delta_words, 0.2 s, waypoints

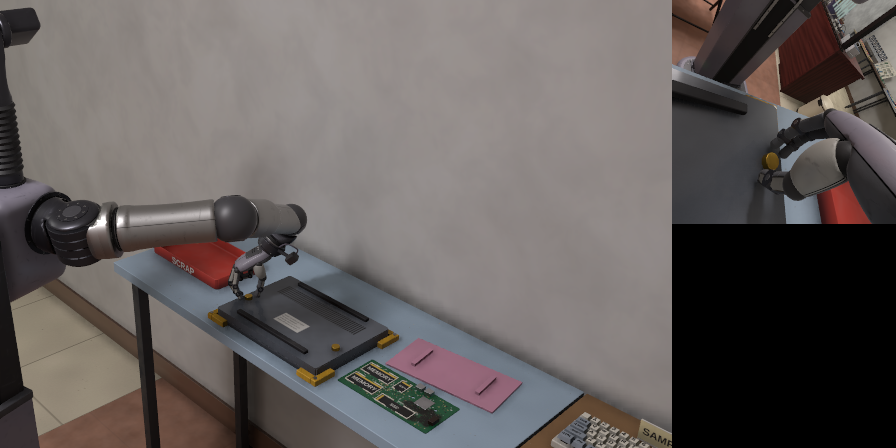R -172 946 1632, 0 100 0, -99 0 -10, 24, tips 13 21 105, 20 57 106, 5 58 106, -8 35 50. Base. Camera 991, 1 43 90, 100 -3 0

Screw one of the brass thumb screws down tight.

R left 1 away 1 ccw 36 open 1t500499500i500501500m500501500r500499504 B500500500
